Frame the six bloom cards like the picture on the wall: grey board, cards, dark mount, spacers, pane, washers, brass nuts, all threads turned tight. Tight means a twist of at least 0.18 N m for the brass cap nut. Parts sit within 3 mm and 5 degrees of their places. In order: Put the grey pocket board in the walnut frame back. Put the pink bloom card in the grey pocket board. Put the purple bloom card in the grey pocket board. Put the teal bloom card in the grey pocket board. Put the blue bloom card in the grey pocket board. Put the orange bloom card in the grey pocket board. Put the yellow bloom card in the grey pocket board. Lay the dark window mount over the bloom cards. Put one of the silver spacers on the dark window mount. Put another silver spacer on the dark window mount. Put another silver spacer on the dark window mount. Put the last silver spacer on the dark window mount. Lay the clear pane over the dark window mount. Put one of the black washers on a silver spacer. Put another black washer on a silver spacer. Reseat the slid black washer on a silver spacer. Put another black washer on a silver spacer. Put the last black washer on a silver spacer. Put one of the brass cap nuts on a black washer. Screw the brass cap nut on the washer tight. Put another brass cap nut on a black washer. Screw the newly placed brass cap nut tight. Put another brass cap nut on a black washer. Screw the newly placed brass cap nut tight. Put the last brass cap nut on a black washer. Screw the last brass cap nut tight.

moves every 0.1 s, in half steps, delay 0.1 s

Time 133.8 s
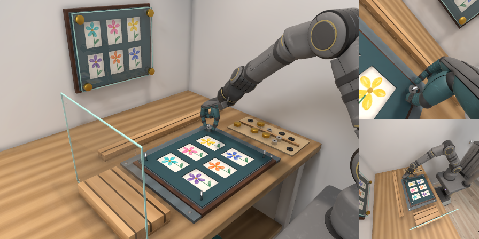C527 R528615469500600500431499573015t513520604i513557606m506537556e577525393

R563480492498480497500m500500505
R576494490496476498500
R584502488496472498500
R589504485496470498500m499500501
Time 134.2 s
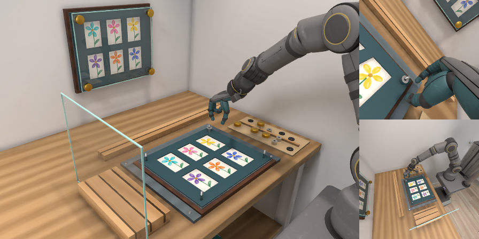C527 R538610468501600499424501565016t513519604i513559606m506537561e585521392

R594506482497470499500
R600506476497468499500e540492496
R605508473497466499500
R609508471497464499500
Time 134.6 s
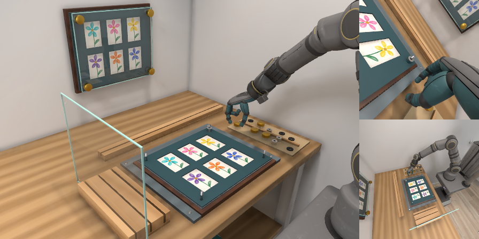C527 R551611465502600498415503553016t513519604i513559606m505537562e591520392

R609508468498462501500
R610508465502464503500
R601514466503466505500
R586522468503472505500
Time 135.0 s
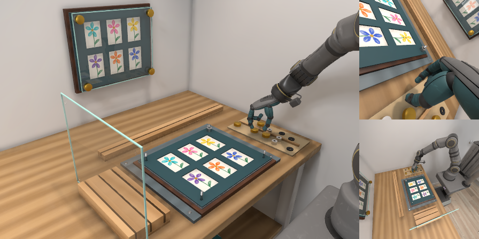C527 R569612460502600499406502535016t513519604i513559606m505537562e597520391

R557528479502480503500
R530530488
R511524495
hold
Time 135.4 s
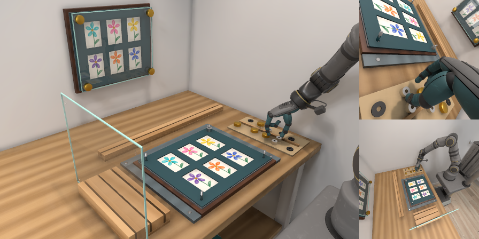C527 R580616456500600500402499522016t513519604i513559606m505537562e601521393

hold
hold
hold
R498506501499500498500
R497514502
